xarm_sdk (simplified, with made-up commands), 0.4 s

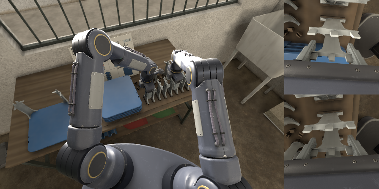R 622 -52 121, -1 0 -100, -82 -57 1, 74. L 520 96 121, -1 0 -100, -83 -56 0, 74. Base. Camera 43 16 834, 53 12 -84, 22 -98 0
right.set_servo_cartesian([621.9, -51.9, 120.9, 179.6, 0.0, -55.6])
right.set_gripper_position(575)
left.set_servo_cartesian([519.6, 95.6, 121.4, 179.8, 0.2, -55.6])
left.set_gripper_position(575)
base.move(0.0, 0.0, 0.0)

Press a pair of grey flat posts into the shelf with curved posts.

right.set_servo_cartesian([622.0, -52.5, 138.9, 179.6, 0.0, -55.6])
right.set_gripper_position(498)
left.set_servo_cartesian([520.1, 94.7, 138.9, 179.9, 0.1, -55.6])
left.set_gripper_position(498)
base.move(0.0, -0.1, 0.0)
